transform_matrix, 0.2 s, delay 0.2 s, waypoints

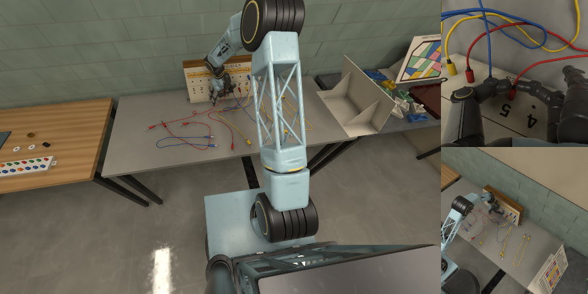R 847 37 74, 20 -27 -94, -16 94 -30, 5, tips 0 -18 157, 30 102 173, 0 11 159, -30 103 173. Base. Camera 8 193 781, 52 -8 -85, -14 -99 0
matrix: -0.966 -0.164 0.198 0.847 -0.215 0.939 -0.270 0.037 -0.142 -0.304 -0.942 0.074; gripper: 0.005; thumb: 0.000 -0.018 0.157; index: 0.030 0.102 0.173; middle: 0.000 0.011 0.159; ring: -0.030 0.103 0.173
base: 0.000 0.000 0.000

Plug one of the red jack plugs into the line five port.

matrix: -0.967 -0.171 0.191 0.845 -0.219 0.938 -0.268 0.038 -0.133 -0.301 -0.944 0.078; gripper: 0.031; thumb: 0.000 -0.029 0.160; index: 0.030 0.125 0.157; middle: 0.000 0.025 0.160; ring: -0.030 0.124 0.157
